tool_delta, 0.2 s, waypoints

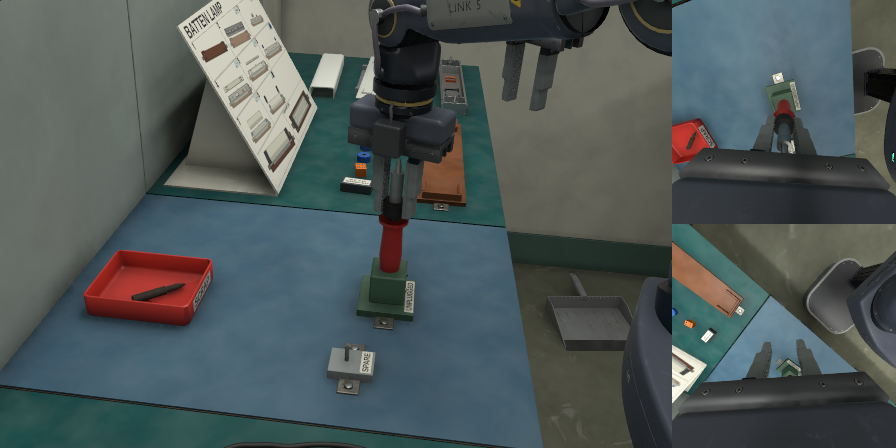R 256 292 889, 0 100 0, 62 0 -79, 35. L 85 384 750, 0 100 0, 89 0 -46, 25. Base. Camera 524, 2 48 88, 100 -4 0

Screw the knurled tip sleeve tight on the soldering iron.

R500500500500500500500 L500500500500500598475 B500500500
